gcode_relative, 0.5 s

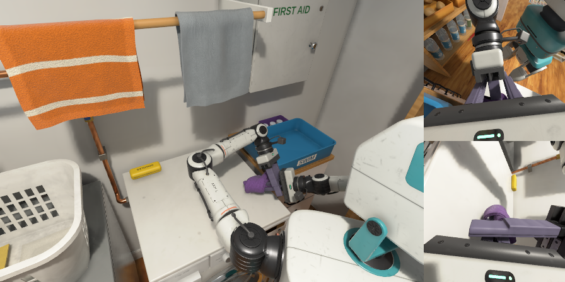R 440 250 64, 11 88 -46, 44 37 82, 6. L 418 151 93, -44 -51 -73, -90 29 34, 44. Base. Camera -250 248 808, 76 23 -60, 29 -96 1

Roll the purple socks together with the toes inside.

T1 G91 G1 X0.1 Y-0.2 Z-0.2 A0.0 B0.0 C0.0 S20.5
T2 G91 G1 X0.6 Y1.0 Z0.0 A0.0 B0.0 C0.0 S25.4
